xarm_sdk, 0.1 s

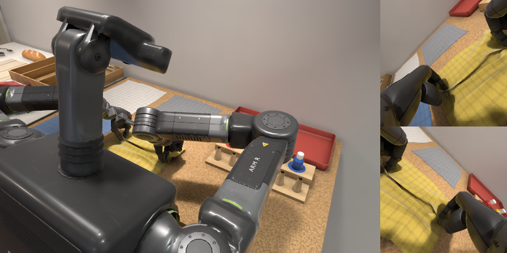R 417 97 815, 1 1 -100, 99 10 1, 0, tips 16 33 124, 17 47 123, 7 45 62, -10 43 56, -22 42 51. L 423 290 815, 0 0 -100, -99 11 0, 0, tips 15 -35 124, 18 -49 124, 6 -45 62, -10 -43 56, -22 -42 51. Base. Camera -100 -305 1380, 71 43 -56, 54 -84 3
right.set_servo_cartesian([416.6, 97.5, 815.0, 179.7, -0.3, 96.0])
right.set_gripper_position(0)
right.move_thumb(15.6, 33.4, 123.9)
right.move_index(17.5, 47.2, 123.1)
right.move_middle(6.7, 45.2, 62.3)
right.move_ring(-10.0, 43.3, 55.8)
right.move_little(-21.9, 42.1, 50.9)
left.set_servo_cartesian([422.9, 290.4, 814.5, -180.0, 0.0, -96.3])
left.set_gripper_position(0)
left.move_thumb(15.5, -35.5, 124.0)
left.move_index(17.6, -49.2, 123.6)
left.move_middle(6.4, -45.1, 62.5)
left.move_ring(-9.8, -42.9, 55.5)
left.move_little(-21.8, -41.8, 50.8)
base.move(0.0, 0.0, 0.0)

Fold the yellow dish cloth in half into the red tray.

right.set_servo_cartesian([416.7, 96.5, 812.2, 179.8, -0.1, 95.9])
right.move_thumb(18.5, 61.1, 113.1)
right.move_index(21.5, 27.8, 113.2)
right.move_middle(6.6, 44.2, 64.3)
right.move_ring(-10.0, 42.3, 56.8)
right.move_little(-21.3, 41.3, 51.1)
left.set_servo_cartesian([423.3, 290.1, 811.3, -180.1, -0.1, -96.3])
left.move_thumb(18.4, -66.1, 110.2)
left.move_index(21.6, -25.2, 109.7)
left.move_middle(6.4, -45.1, 62.4)
left.move_ring(-9.9, -43.1, 55.2)
left.move_little(-21.5, -41.8, 50.9)
base.move(0.0, -0.1, 0.0)
